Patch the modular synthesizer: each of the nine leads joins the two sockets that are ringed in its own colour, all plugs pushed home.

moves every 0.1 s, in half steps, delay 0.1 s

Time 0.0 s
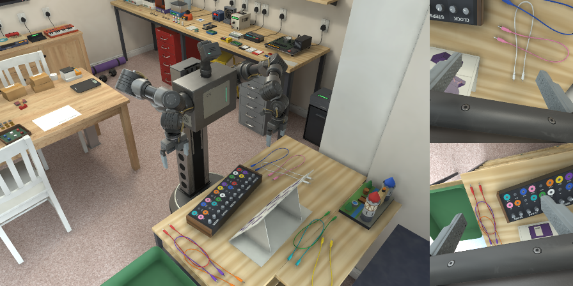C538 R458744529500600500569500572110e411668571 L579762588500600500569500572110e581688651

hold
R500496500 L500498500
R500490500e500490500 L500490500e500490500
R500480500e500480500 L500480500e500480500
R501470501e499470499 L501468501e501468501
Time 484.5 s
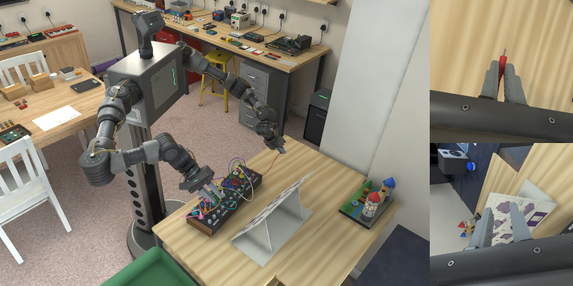C538 R505734462564571471425566497025e406682452 L596799610553584508572460444010e536728667

L468450496446466505500
L458448494442474507500
L442450493436482507500
L431454490435488505500
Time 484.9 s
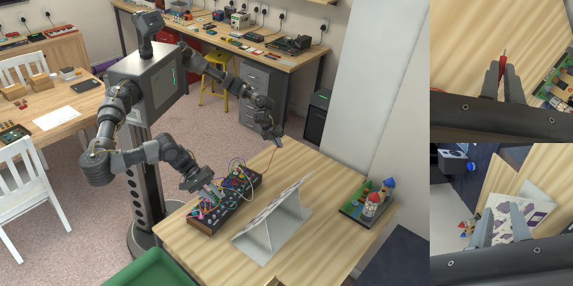C538 R505734462564571471425566497025e406682452 L589788610550585485583448482010e529734683

L422462487434490504500
L418470485435490505500
L410486485443488519500e434526579
L404504485453484535500e450520549
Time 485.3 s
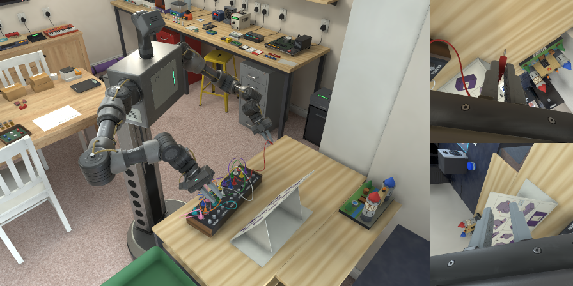C538 R505734462564571471425566497025e406682452 L573781608549573453586451513010e515741702

L401526482461482546500e457522528
L404542482467484552500
L415544482473486549500
L427542483479488541500
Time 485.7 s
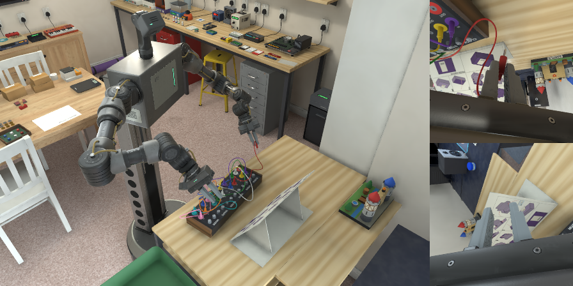C538 R505734462564571471425566497025e406683452 L553786604532572438593487534010e507745706

L439542476486492525500
L449544469
L458542466
L463538463500500500500
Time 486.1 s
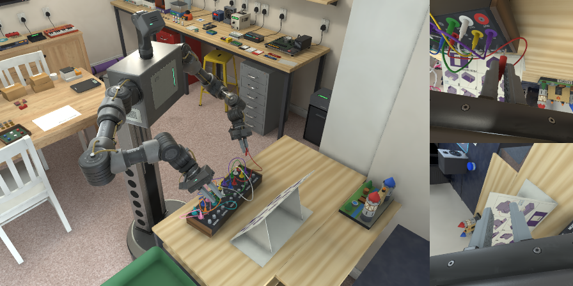C538 R505734462564571471425566497025e406683452 L540796598524571433592505538010e499752703

L469530466
L473522467
L479520476
L486516483
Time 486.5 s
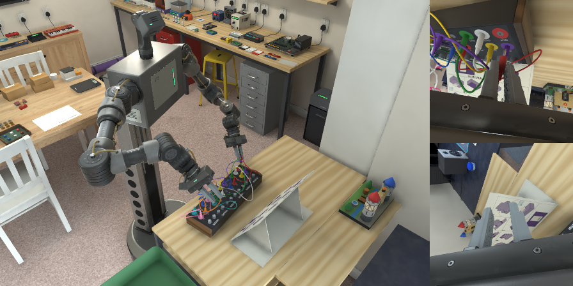C538 R505734462564571471425566497025e406683452 L534802591524571433592505538010e494757697

L493508490
L496502496
hold
hold
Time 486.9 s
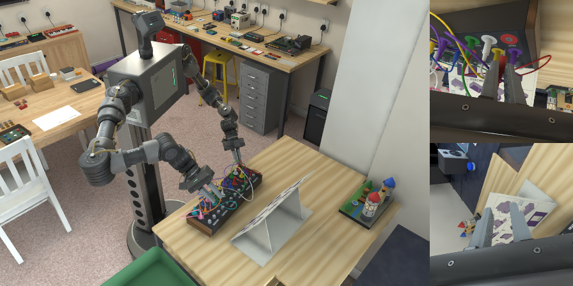C538 R505734462564571471425566497025e406683452 L533803590524571433592505539010e494758696

hold
L501508501
L501516504500500503500
L500516503
L501514501
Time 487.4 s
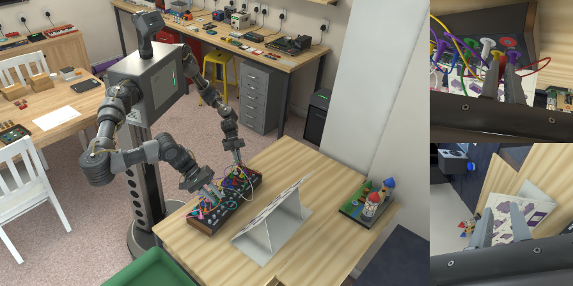C538 R504734462564571471425566497025e406683452 L534805590523571433592506539010e493758696

L500512500
L499512501
L499510501
L500508500
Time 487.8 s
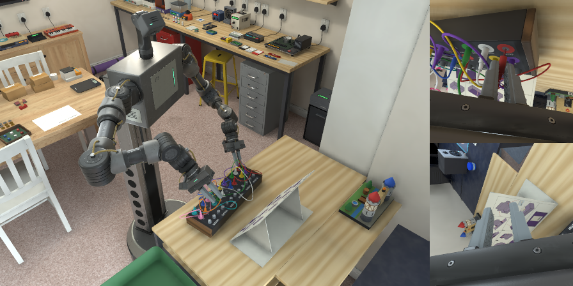C538 R505734462564571471425566497025e406683452 L534807590523571433592506539010e492758696

hold
hold
L500512500
L500518500
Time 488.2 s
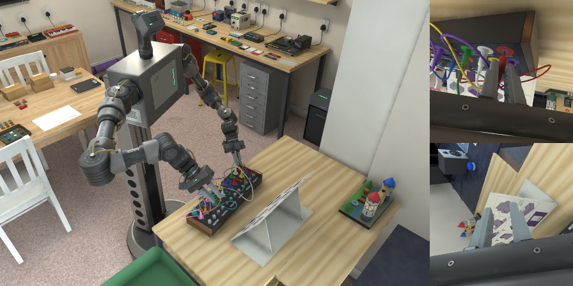C538 R504734462564571471425566497025e406683452 L534808590524570433592506539010e492759696

L497524500
L497524500
L497528503
L497530503
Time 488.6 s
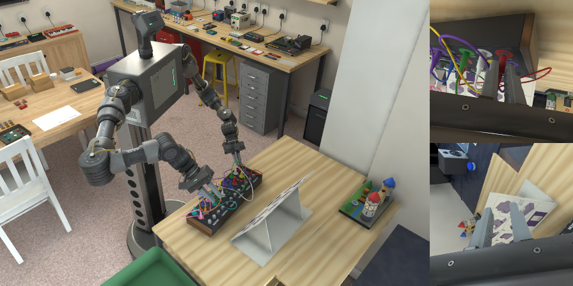C538 R504734462564571471425566497025e406683452 L534809590525569432592505539010e491759696

hold
hold
L499510501
L499502501
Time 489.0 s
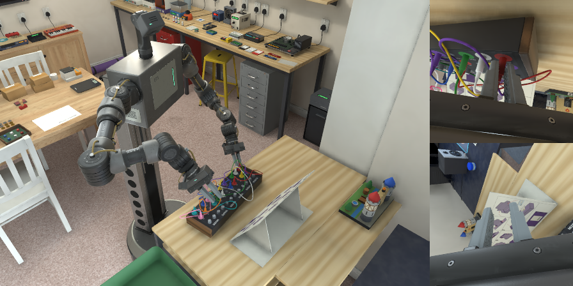C538 R504734462564571471425566497025e406683452 L534811590524569432592505539010e491759696

L499500501
hold
hold
L499500501500500500514
